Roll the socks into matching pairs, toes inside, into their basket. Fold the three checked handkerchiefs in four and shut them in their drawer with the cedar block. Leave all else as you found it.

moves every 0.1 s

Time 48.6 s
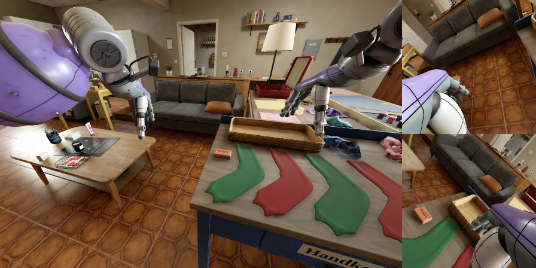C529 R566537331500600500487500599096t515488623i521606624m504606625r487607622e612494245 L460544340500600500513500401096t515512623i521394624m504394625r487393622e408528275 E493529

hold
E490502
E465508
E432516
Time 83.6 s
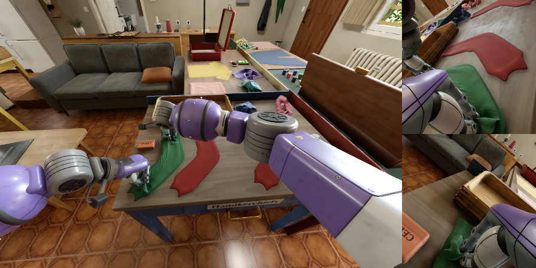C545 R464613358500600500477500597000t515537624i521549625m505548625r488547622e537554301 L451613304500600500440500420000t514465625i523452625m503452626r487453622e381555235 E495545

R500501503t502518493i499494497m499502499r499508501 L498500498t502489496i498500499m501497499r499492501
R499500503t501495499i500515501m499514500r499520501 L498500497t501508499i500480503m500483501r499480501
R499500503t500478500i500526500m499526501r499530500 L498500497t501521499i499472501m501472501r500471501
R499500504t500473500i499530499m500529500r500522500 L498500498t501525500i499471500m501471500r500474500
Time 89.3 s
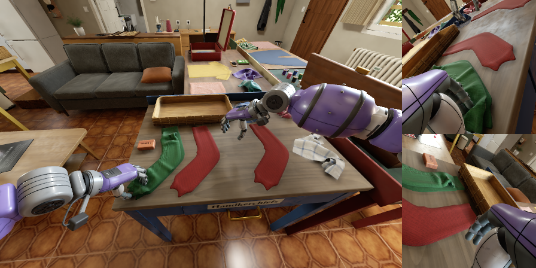C545 R533598347500600500423500564053t515513624i521580625m504581625r487580622e604544281 L446614297503600504440505420041t514481624i521425625m504425625r488424621e377548226 E495545

L500501500
Lt501496500i500503500m500503500r500503500
Lt500494500i500504500m500505500r500505500
Li500504500
Lt500495500i500504500m500505500r500505500
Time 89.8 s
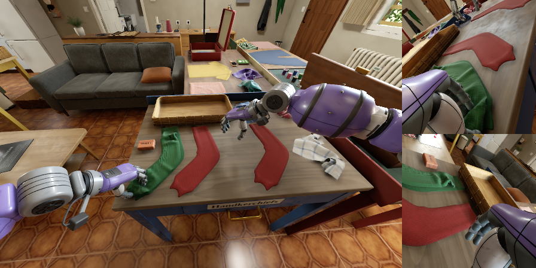C545 R533598347500600500423500564053t515513624i521580625m504581625r487580622e604544281 L446614297503600504440505420032t515476624i521429625m504429625r488429621e377548226 E495545

Lt500496500i500504500m500505500r500504500
Lt500496500i500504500m500505500r500505500
Lt500496500i500504500m500505500r500504500
Lt500496500i500504500m500505500r500504500
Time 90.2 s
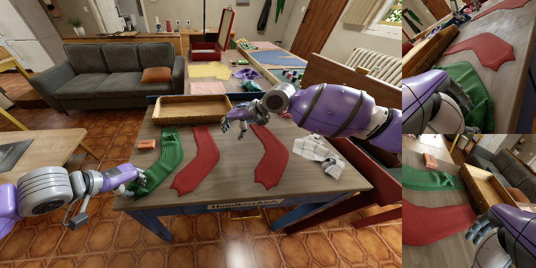C545 R533598347500600500423500564053t515513624i521580625m504581625r487580622e604544281 L446614297503600504440505420024t515472624i521432625m504433625r488434621e377548226 E495545

Lt500496500i500504500m500505500r500504500
Lt500496500i500504500m500505500r500504500
Lt500495500i500504500m500505500r500504500
Lt500495500i500505500m500505500r500505500
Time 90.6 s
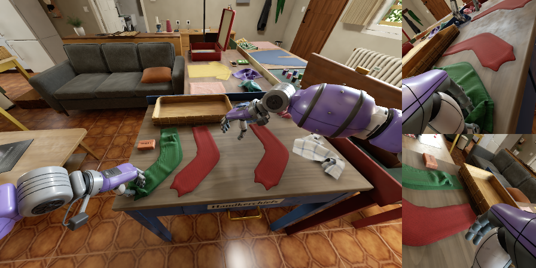C545 R533598347500600500423500564053t515513624i521580625m504581625r487580622e604544281 L446614297503600504440505420013t515467625i521438625m504439625r488439621e377548226 E495545

Lt500495500i500505500m500505500
Lt500495500i500505500m500505500r500505500
Lt500495500i500505500m500505500r500505500
Lt500494500i500505500m500505500r500505500
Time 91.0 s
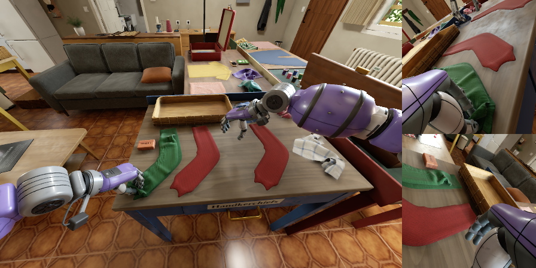C545 R533598347500600500423500564053t515513624i521580625m504581625r487580622e604544281 L446614297503600504440505420003t515462625i521443626m504444626r488445622e377548226 E495545

Lt500494500i500506500m500506500r500505500
Lt500492499i500506499m500506499r500505500
Lt500492499i500507499m500507499r500505500
Lt500496498i500508498m500501499r500505500
